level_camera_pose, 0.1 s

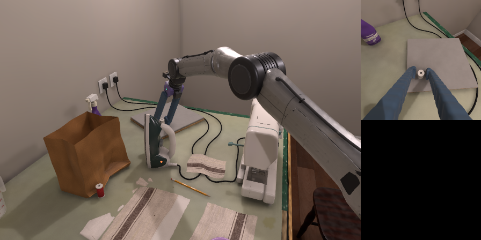R -106 684 1233, -26 87 43, 86 0 51, 42. Camera 748, 0 48 88, 100 1 0
R474671558474587543586500551042

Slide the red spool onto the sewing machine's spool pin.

R474670558
